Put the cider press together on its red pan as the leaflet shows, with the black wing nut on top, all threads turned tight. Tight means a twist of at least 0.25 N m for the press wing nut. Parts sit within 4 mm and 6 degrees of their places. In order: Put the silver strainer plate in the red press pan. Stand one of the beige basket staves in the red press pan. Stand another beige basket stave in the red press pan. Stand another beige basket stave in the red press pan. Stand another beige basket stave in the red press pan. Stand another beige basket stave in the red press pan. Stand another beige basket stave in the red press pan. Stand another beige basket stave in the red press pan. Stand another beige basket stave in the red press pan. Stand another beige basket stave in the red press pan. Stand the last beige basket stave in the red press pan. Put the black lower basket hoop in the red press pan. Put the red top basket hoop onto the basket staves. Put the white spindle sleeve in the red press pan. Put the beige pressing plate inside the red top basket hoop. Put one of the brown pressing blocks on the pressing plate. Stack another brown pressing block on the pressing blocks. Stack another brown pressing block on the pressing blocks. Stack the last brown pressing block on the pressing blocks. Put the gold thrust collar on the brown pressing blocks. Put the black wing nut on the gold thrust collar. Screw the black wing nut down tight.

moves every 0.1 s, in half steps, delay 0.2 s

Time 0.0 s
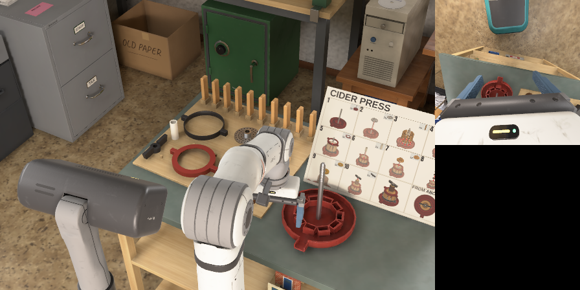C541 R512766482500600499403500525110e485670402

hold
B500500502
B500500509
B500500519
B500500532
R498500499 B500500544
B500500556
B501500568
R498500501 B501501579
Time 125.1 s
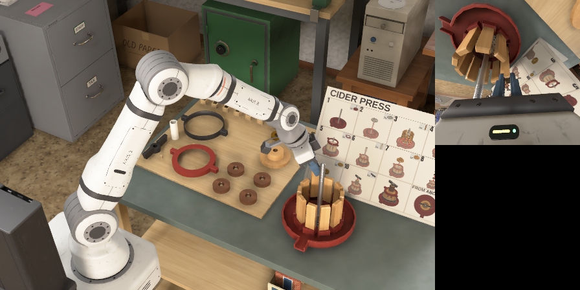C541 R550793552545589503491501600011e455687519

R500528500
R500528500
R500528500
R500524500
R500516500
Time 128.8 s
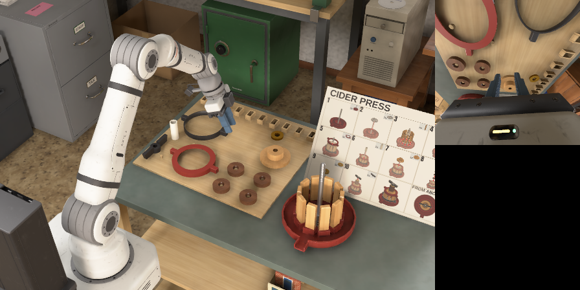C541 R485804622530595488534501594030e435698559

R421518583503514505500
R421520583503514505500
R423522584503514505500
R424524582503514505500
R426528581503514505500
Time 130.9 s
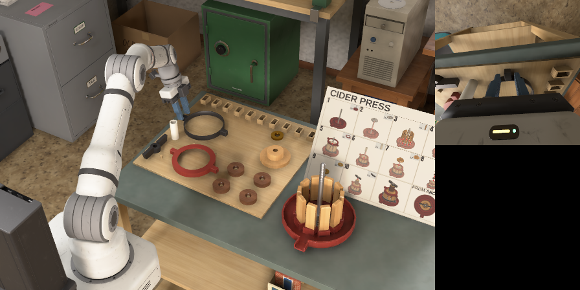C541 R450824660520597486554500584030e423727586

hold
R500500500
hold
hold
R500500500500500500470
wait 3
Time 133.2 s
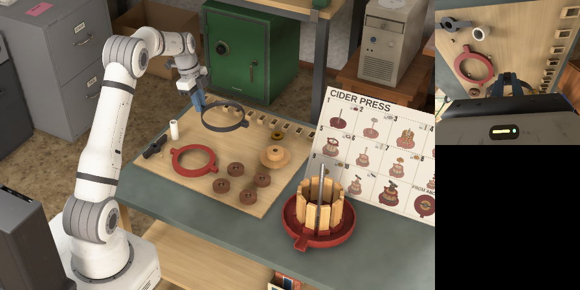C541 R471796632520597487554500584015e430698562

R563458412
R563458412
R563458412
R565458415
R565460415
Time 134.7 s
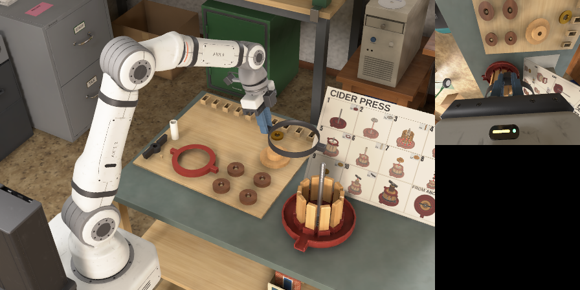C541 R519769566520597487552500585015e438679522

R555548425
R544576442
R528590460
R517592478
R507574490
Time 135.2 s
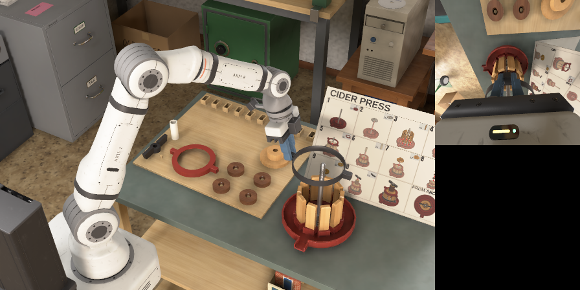C541 R532782549520597487552500585015e447682519

R501550498
R498524499
hold
R500498500
hold
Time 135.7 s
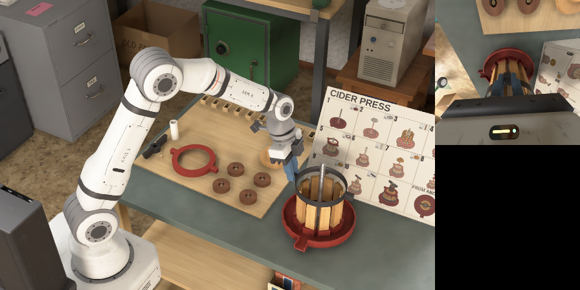C541 R533794548520597487552500585015e452685520

hold
hold
R500506500499498498500
R500514500
R500520500
R500522500
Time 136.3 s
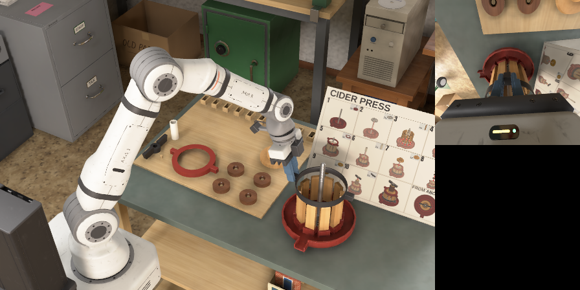C541 R533796548521597487551500586015e453686521

R500530500
R500540500
R500552500
R500562500
R498564499
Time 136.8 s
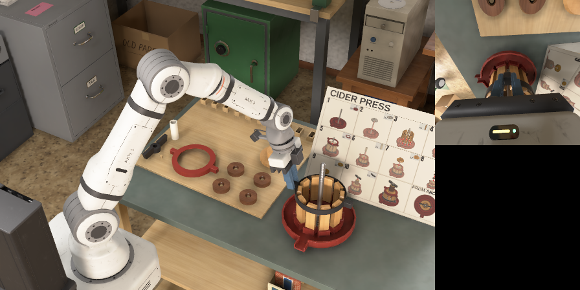C541 R533805548521597487551500586015e457689523

R498560499
R500544500
R500526500
R500510500
hold
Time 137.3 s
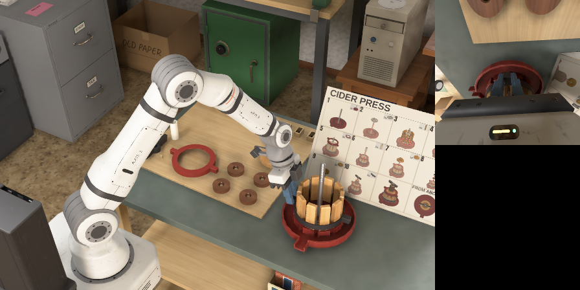C541 R533819548521597487551500586015e463695526

hold
R501500498500500500514
hold
hold
hold
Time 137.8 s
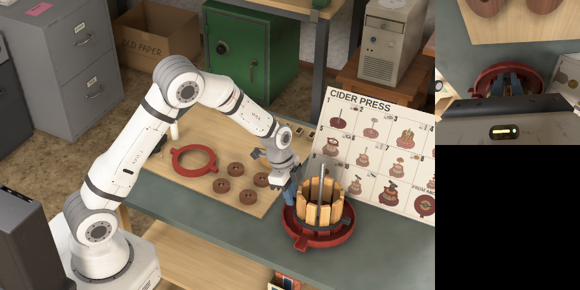C541 R533819548521597487551500586029e463695526

hold
hold
R500490500
R500476500
R490464507
R473462521499502502500
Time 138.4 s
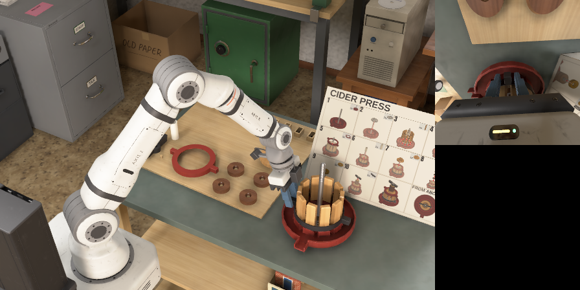C541 R533817548521597487551500586029e462694526

R447468539501502504500
R425478557503502505500
R409488567505502506500
R404496572504502507500
R402500571504502507500
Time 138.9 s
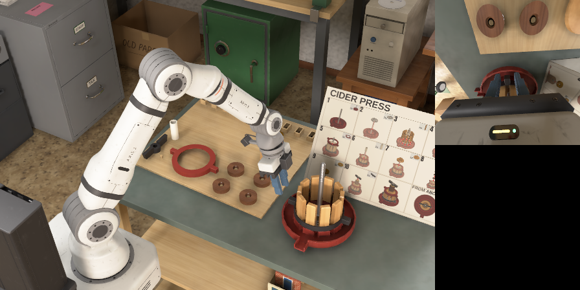C541 R519810559518598488553501585029e453688528

R402502571504502507500
R401502573506502508500
R403504574506502508500
R404506572506502508500
R402504571504502507500
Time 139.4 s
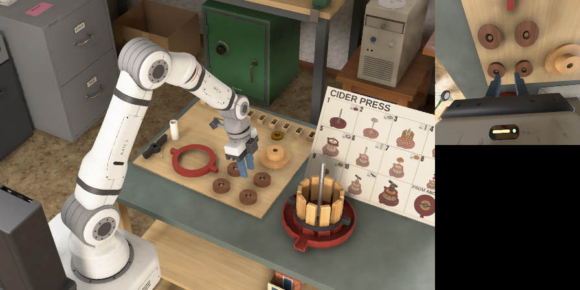C541 R497810575513599491554500584029e442686535

R402504571504502507500
R403504574506502508500
R403506574506502508500
R403506574506502508500
R403510574504502507500
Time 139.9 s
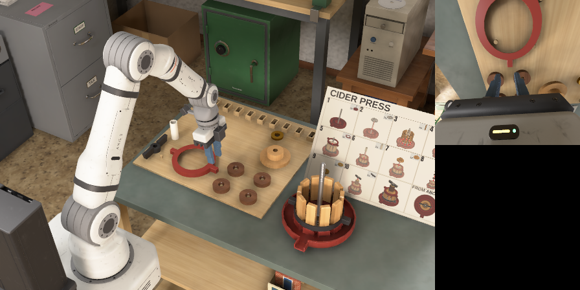C541 R473811593507600495555500583029e433686543

R403514574506502508500
R409520569506502508500
R419524562505502506500
R441528545503502505500
R467528528
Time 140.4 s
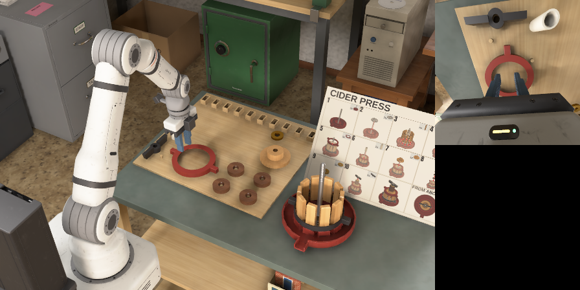C541 R447815612501600498557501582029e425690553

R489520509
R498510501502500501500
hold
hold
hold
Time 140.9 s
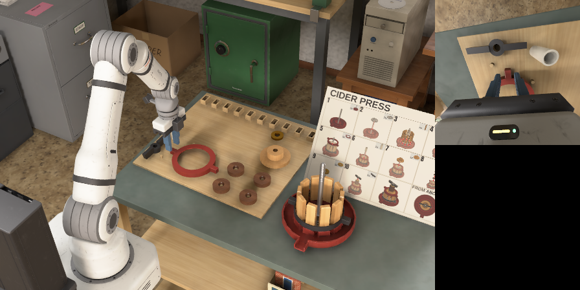C541 R443820616500600499557500582029e424692557

R502508501
R502518501500502500500
R502528501
R500530500
R500526500
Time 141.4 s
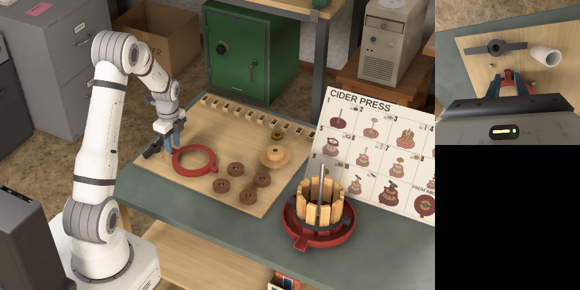C541 R443824616500600500558500581029e425694558

R500516500
R500506500
hold
hold
R500500500500500500470
hold
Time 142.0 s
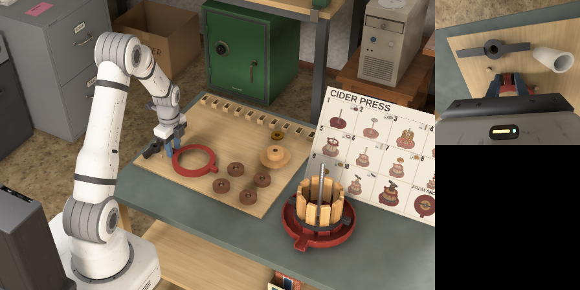C541 R443827616500600500558500581029e425696561

hold
hold
hold
hold
R500492500
R500476500
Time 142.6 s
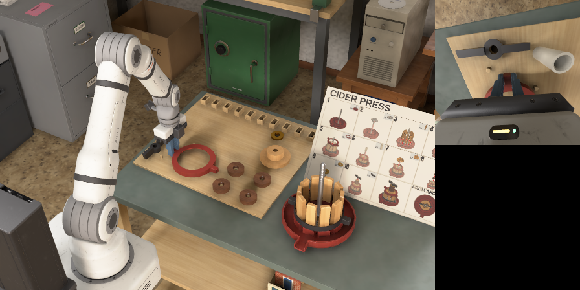C541 R443827616500600500558500581016e425696561

R507458496500500500500
R520442487
R540436476
R563432464499498498500
R579434457
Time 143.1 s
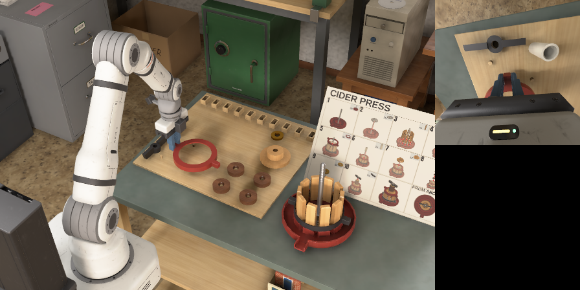C541 R447817614499600500558500581016e426690554

R587436452
R589440451498498499500
R589444451
R590446449499498498500
R590446449499498498500
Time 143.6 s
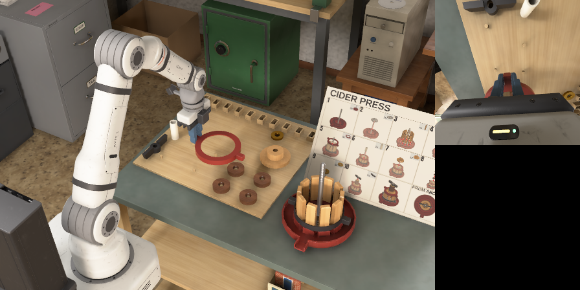C541 R468801602499600500557501582016e431684541

R592444450
R592446450499498498500
R592448450
R590446449499498498500
R590446449499498498500
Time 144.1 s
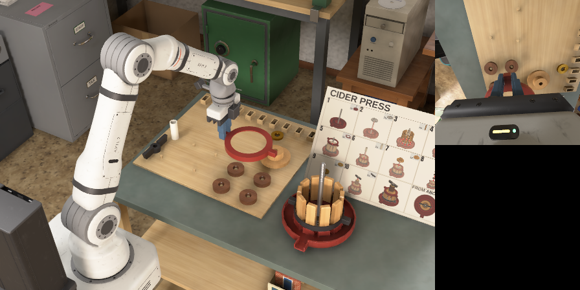C541 R490788590499600501555500583016e437682531

R589446447499496498500
R586448442
R583446437
R578446433499498498500
R573446428
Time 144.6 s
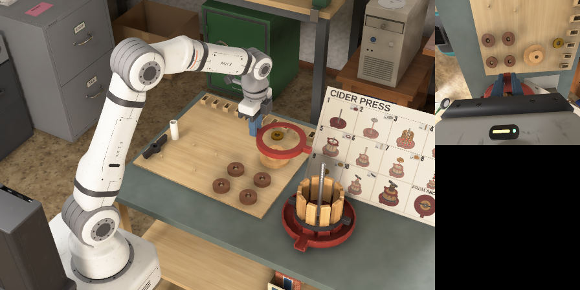C541 R512775576499600501554500584016e443682525

R566452424
R557460419499498498500
R548488422
R537526432
R528566448
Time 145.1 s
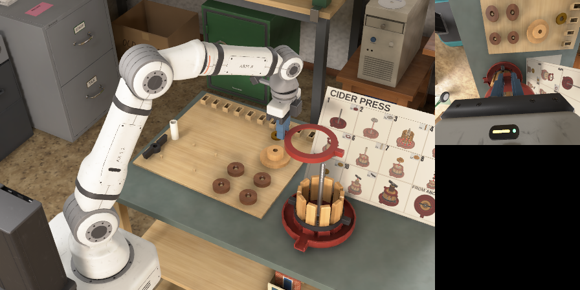C541 R528766557499600501552499585016e448682517

R518594466
R512602481
R505598491
R502576494
R501548498
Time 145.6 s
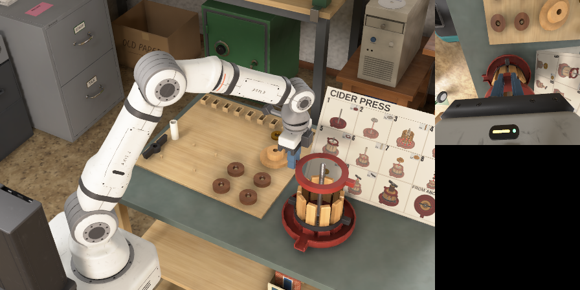C541 R533790549499600501552500586016e456687517

R501522498499500498500
hold
hold
hold
hold
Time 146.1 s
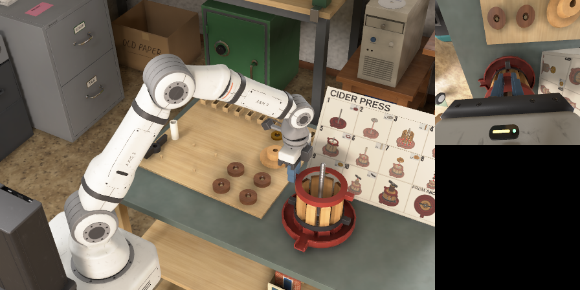C541 R533795548499600500552500585016e459689518

R499506502499500498500
R498514501
R498520501
R500518500499500498500
R500516500
R500514500
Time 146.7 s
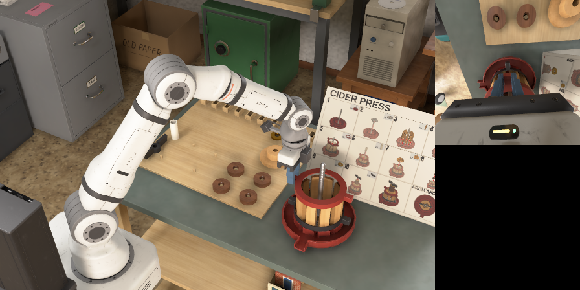C541 R532798549500600500552500586016e460690519

R500508500
R501502498
hold
hold
hold
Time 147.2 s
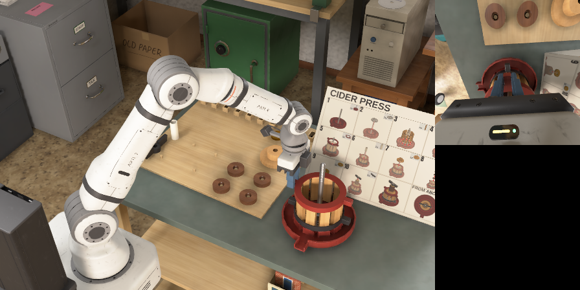C541 R533801548500600500552500586016e461691519

R500498500500500500523
hold
hold
R500500500
hold
hold
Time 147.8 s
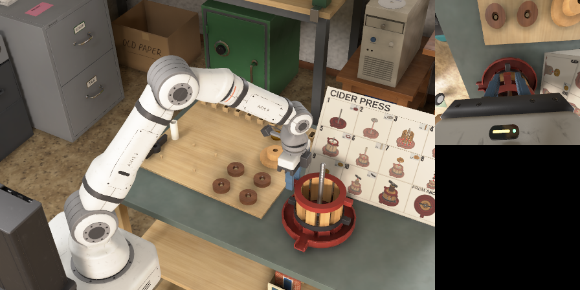C541 R533801548500600500552500586039e461691519

R498492499
R500478500
R492466506499500498500
R480464519497500495500
R460470538496500493500
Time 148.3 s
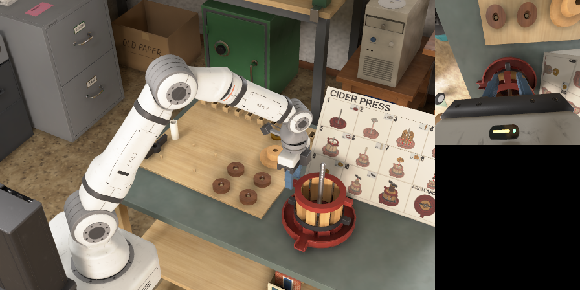C541 R532797549501600500552500586039e459689519

R441480558493502490500
R429488573491502487500
R421496577492502485500
R421502577492502485500
R421504577491502487500
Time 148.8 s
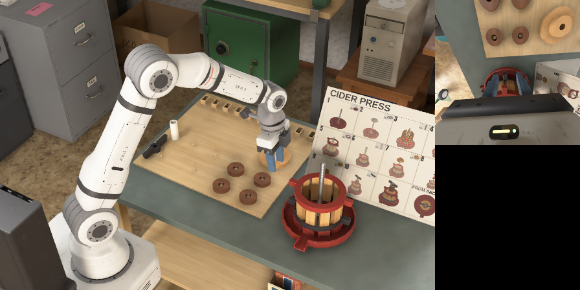C541 R518792563510599494553500585039e447684524

R421506579489502486500
R421506577490502485500
R421508577492502485500
R421508577492502485500
R421508577491502487500
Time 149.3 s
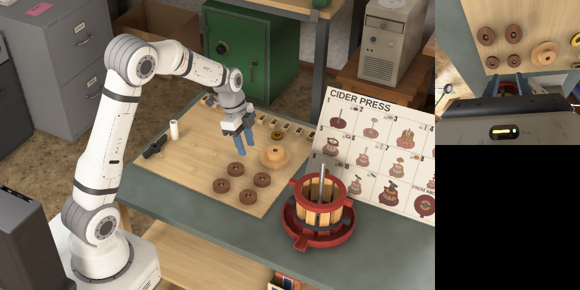C541 R498794582523596485554500584039e436683534

R421506577491502487500
R423506578491502487500
R421508577490502485500
R421506579490502485500
R421506579489502486500
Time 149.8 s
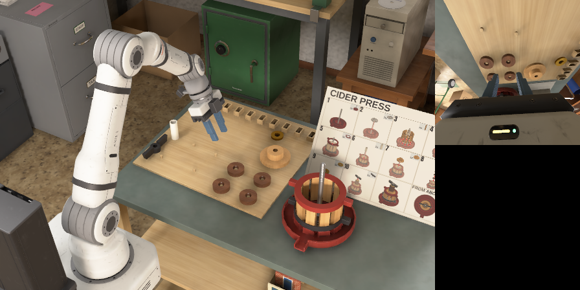C541 R476796604536590475556500583039e428687548

R421508577491502487500
R421510577491502487500
R421512577490502485500
R421514577490502485500
R427522570491502487500
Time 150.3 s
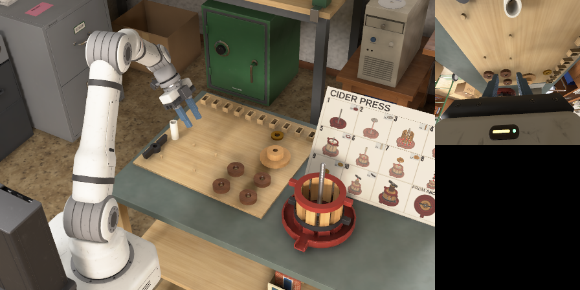C541 R457798624547582467558500582039e418697565

R436528562493502490500
R454530545494502492500
R476528524
R492518506
R500508500
